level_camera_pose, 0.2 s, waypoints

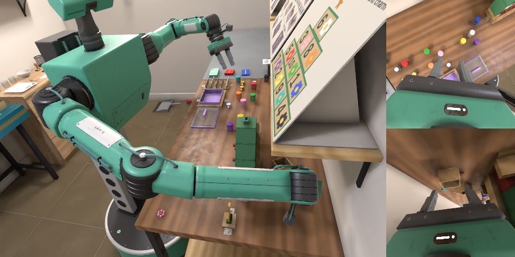R 237 632 497, 24 74 62, -94 1 35, 70. L 103 459 1099, 31 86 -41, -80 0 -60, 40. Base. Camera 697, -9 59 80, 99 14 0
R559658374524574562406501535070 L526615525531586459420500440040 B500500500

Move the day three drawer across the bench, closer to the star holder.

hold
